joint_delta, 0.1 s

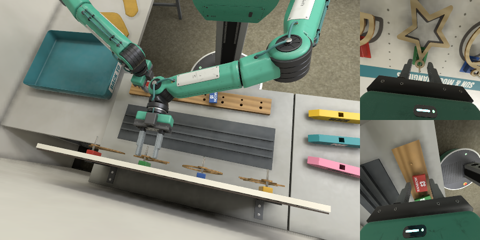R joints 104 69 -117 128 85 -76 -25, 438 -323 46, 1 0 -100, -99 12 -1, 50. L joints 97 -9 -108 72 10 -80 107, 764 -175 261, 100 2 0, -2 100 -1, 42. Torso joints 619. Base. Camera 822 23 837, -29 -20 -94, -21 97 -14

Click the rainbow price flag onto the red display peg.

R492498498499492507503500 B500500500
